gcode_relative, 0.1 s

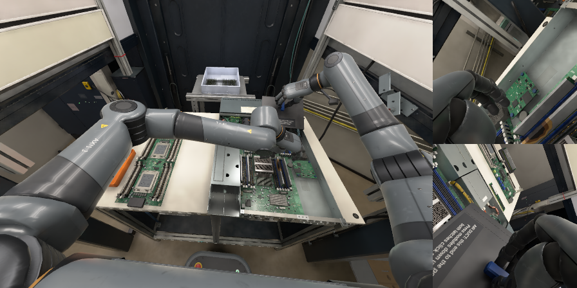R 728 -252 163, 43 5 -90, -1 100 5, 9, tips 17 34 123, 25 59 125, 6 59 124, -14 43 56. L 490 -222 91, 25 -9 -97, 3 100 -8, 61, tips 17 -11 124, 27 -88 125, 6 -89 125, -13 -40 67. Base. Camera 129 7 537, 67 6 -74, 8 -100 0

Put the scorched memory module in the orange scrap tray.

T1 G91 G1 X0.0 Y0.0 Z0.0 A0.0 B0.0 C0.0 S0.0
T2 G91 G1 X-5.4 Y0.1 Z-0.8 A-0.3 B-1.6 C0.1 S36.8
T2 M100 (thumb) 0.0 -2.6 -0.1
T2 M100 (index) -0.3 3.3 -0.1
T2 M100 (middle) 0.0 3.8 0.0
